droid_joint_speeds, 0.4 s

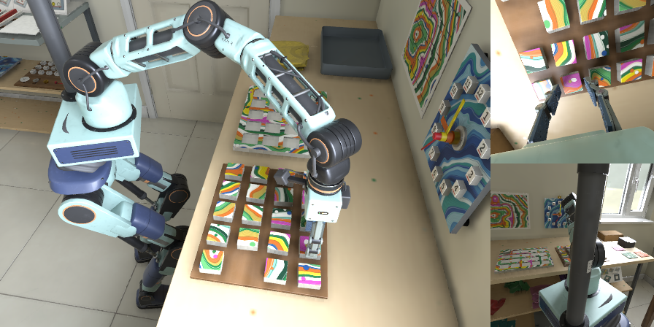R joints 22 64 -50 60 46 74 -49, 490 -454 60, 0 0 -100, 30 95 0, 58. Torso joints 298. Camera 270 -843 712, 13 70 -70, 98 -18 -1

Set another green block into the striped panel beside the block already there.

[0.01, 0.00, 0.01, -0.01, 0.00, 0.00, -0.02, 0.58, 0.000]
